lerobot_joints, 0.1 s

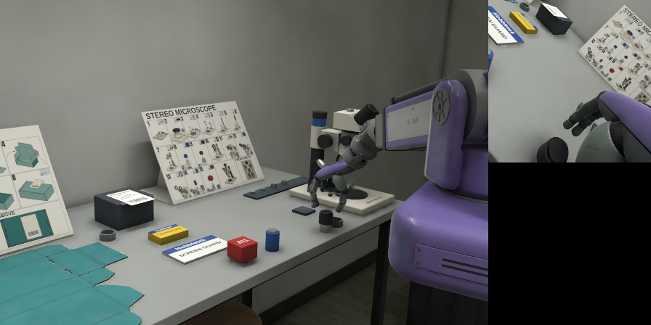R joints 52 74 49 35 -55 -67, 477 -384 74, 0 0 -100, 100 0 0, 50, tips 15 15 122, 24 80 123, 6 80 123, -8 31 78, -18 32 70. Torso joints 700. Base. Camera -58 901 530, 51 -82 -24, -85 -53 3
{"j1.pos": 51.6, "j2.pos": 74.1, "j3.pos": 49.5, "j4.pos": 35.4, "j5.pos": -54.8, "j6.pos": -67.5, "grip.pos": 54, "thumb_x.pos": 15.0, "thumb_y.pos": 14.7, "thumb_z.pos": 122.1, "index_x.pos": 23.8, "index_y.pos": 80.1, "index_z.pos": 122.5, "middle_x.pos": 6.4, "middle_y.pos": 80.2, "middle_z.pos": 122.9, "ring_x.pos": -8.3, "ring_y.pos": 31.4, "ring_z.pos": 78.1, "little_x.pos": -17.9, "little_y.pos": 32.2, "little_z.pos": 70.3, "t1.pos": 699.6, "forward.pos": 0.0, "left.pos": 0.0, "turn_left.pos": 0.0}

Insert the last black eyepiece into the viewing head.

{"j1.pos": 51.6, "j2.pos": 72.2, "j3.pos": 53.4, "j4.pos": 36.2, "j5.pos": -53.3, "j6.pos": -68.8, "grip.pos": 54, "thumb_x.pos": 15.0, "thumb_y.pos": 14.8, "thumb_z.pos": 122.1, "index_x.pos": 23.8, "index_y.pos": 80.1, "index_z.pos": 122.5, "middle_x.pos": 6.3, "middle_y.pos": 80.0, "middle_z.pos": 122.9, "ring_x.pos": -8.6, "ring_y.pos": 30.5, "ring_z.pos": 76.8, "little_x.pos": -17.6, "little_y.pos": 32.5, "little_z.pos": 71.1, "t1.pos": 699.6, "forward.pos": 0.0, "left.pos": 0.0, "turn_left.pos": 0.0}
